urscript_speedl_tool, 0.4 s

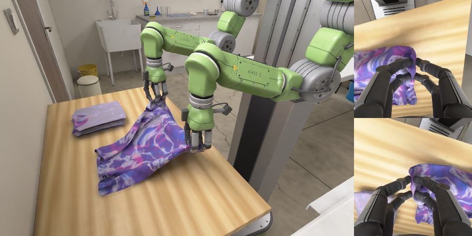R -85 400 722, -1 100 -1, 67 0 -74, 0, tips 19 -9 144, 18 7 144, -18 9 144, -18 -7 144. L 61 400 431, -2 100 -1, 20 0 -98, 0, tips 18 9 144, 18 -7 143, -18 -9 144, -18 7 144. Base. Camera 518, 1 57 82, 100 -1 0

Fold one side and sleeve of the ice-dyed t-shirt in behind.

speedl(in_tool([-0.025, -0.010, -0.052, 0.03, -0.12, -0.03]), a=5) # right
rq_move(255) # right
set_thumb([0.000, 0.000, 0.000]) # right
set_index([0.000, 0.000, 0.000]) # right
set_middle([0.000, 0.000, 0.000]) # right
set_ring([0.000, 0.000, 0.000]) # right
speedl(in_tool([-0.023, 0.016, -0.051, -0.03, -0.12, 0.03]), a=5) # left
rq_move(255) # left
set_thumb([0.000, 0.000, 0.000]) # left
set_index([0.000, 0.000, 0.000]) # left
set_middle([0.000, 0.000, 0.000]) # left
set_ring([0.000, 0.000, 0.000]) # left
set_base([0.000, 0.000, 0.000])
